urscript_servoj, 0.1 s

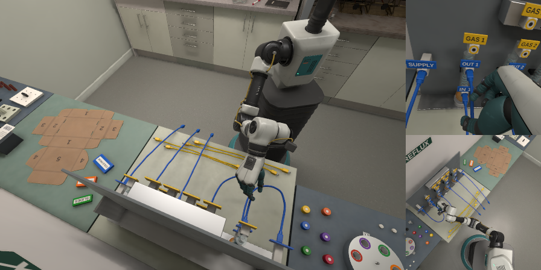R joints 38 23 107 2 -93 58, 586 -387 1047, 44 18 -88, 59 -80 14, 15, tips 15 25 125, 15 68 125, 6 43 74, -10 40 66, -21 39 60. Torso joints 313. Base. Camera 753 -572 1679, -57 5 -82, 14 99 -4
servoj([0.6550, 0.3980, 1.8698, 0.0400, -1.6256, 1.0115])
rq_move(215)
set_thumb([0.015, 0.025, 0.125])
set_index([0.015, 0.068, 0.125])
set_middle([0.006, 0.043, 0.074])
set_ring([-0.010, 0.040, 0.066])
set_little([-0.021, 0.039, 0.060])
set_torso([0.313])
set_base([0.000, 0.000, 0.0000])

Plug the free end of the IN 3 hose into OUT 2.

servoj([0.6180, 0.4986, 1.9248, 0.2774, -1.6213, 0.8601])
